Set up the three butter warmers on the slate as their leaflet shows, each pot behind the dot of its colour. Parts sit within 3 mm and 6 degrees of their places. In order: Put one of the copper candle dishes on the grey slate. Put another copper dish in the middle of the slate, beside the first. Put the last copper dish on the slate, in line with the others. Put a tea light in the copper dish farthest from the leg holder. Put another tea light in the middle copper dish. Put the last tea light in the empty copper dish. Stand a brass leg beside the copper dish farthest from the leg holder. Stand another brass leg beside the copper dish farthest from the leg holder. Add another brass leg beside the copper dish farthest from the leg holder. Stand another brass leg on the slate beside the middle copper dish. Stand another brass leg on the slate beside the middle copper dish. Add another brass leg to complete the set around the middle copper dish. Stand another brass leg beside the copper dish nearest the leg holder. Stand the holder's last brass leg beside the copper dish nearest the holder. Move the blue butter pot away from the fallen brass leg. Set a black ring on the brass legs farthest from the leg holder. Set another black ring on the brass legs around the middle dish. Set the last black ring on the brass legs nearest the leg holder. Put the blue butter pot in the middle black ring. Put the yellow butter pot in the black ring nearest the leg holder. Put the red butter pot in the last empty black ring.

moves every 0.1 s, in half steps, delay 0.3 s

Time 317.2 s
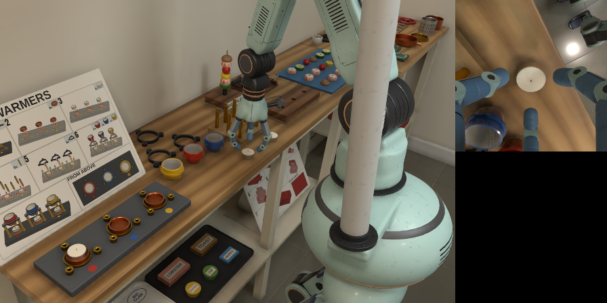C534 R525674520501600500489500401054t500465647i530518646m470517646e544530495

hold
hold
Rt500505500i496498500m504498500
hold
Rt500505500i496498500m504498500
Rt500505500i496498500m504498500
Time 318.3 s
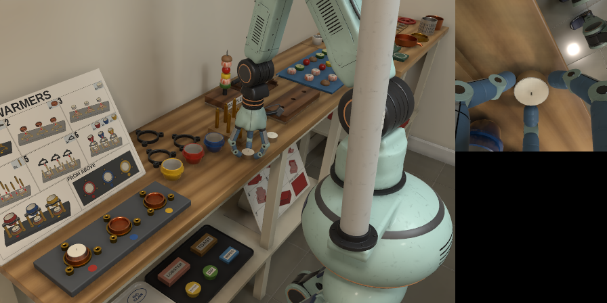C534 R525679520500600500489500401039t500473647i524514646m475514646e541534498

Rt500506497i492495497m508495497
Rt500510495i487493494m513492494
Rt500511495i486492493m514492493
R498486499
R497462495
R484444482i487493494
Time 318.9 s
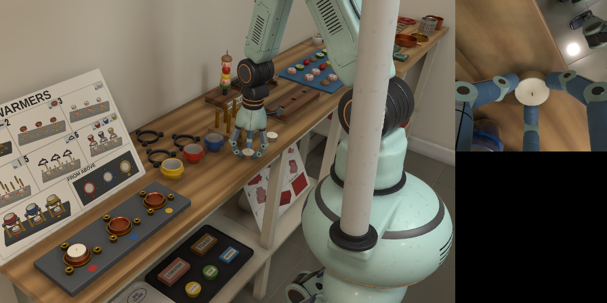C534 R525679520500600500489500401033t500477646i522513647m478513647e541534498

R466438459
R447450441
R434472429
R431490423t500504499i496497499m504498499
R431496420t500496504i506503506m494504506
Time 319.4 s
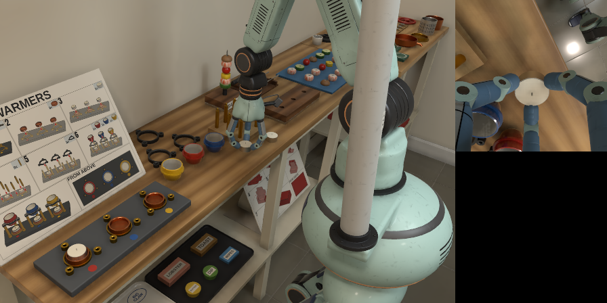C534 R521668516500600501489501401027t500479645i519511645m480511645e546527489

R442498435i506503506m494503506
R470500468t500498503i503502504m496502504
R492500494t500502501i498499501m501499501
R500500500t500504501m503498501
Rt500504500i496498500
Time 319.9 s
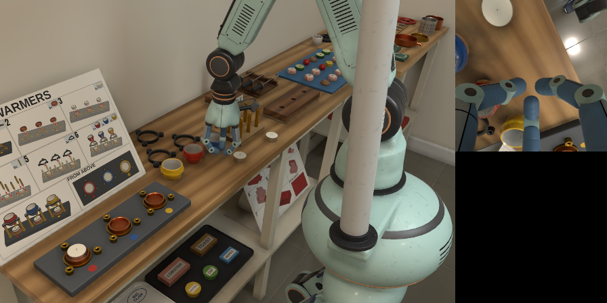C534 R503664496501600501489501401015t500484645i513508645m487508645e541526479

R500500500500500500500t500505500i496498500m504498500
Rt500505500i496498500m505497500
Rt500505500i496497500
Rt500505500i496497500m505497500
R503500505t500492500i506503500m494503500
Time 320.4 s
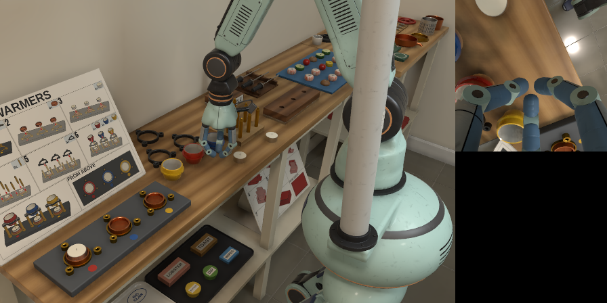C534 R502664495500600501489501401008t500489646i510506647m489506647e541526478

R518498522t500484499i517510499m483510499
R534496543t500475499i522513499m478513499
R551496564t500480500i517510500
R562496579m491505500
R568494584t500496500
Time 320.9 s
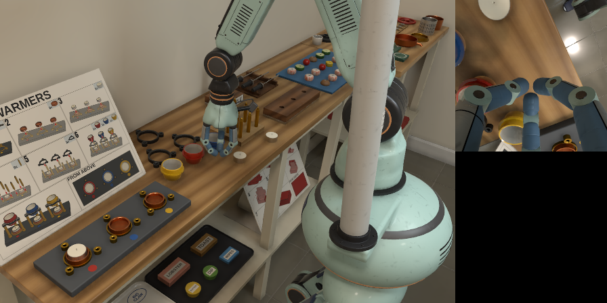C534 R504664498500600501489501401014t500485647i513507646m487507647e542526479

R567494583
R566494584500500500500
R567494586
R567494586
R567496583
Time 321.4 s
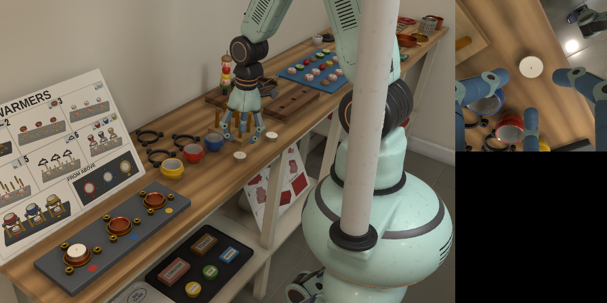C534 R521663517500600500489500401053t500465646i529517646m470517646e550524487

R564506580
R556518571
R535534546
R516544521
R505530507
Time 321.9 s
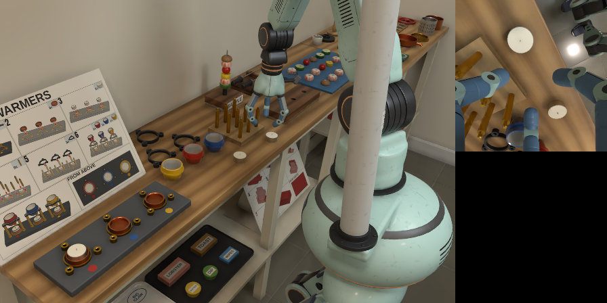C534 R539662540500600499489499401053t500465646i530517646m470517646e556526497

hold
hold
hold
R502520494
R505540491
